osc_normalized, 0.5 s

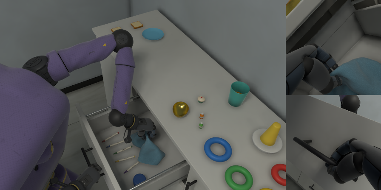R 359 100 73, -7 50 -86, 51 76 40, 0, tips 18 36 102, 26 43 106, 7 43 106. L 525 310 93, 11 7 -99, -81 -58 -13, 0, tips 16 -21 105, 26 -37 105, 7 -37 105. Camera 681 -285 1026, -20 65 -74, 96 29 -1

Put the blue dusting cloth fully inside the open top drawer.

[0.000, 0.000, 0.000, 0.000, 0.000, 0.000, 1.00, 0.000, 0.000, 0.000, 0.000, 0.000, 0.000, 0.000, 0.000, 0.000, 0.066, 0.070, -0.184, 0.022, -0.039, -0.003, 1.00, 0.000, 0.000, 0.000, 0.000, 0.000, 0.000, 0.000, 0.000, 0.000]
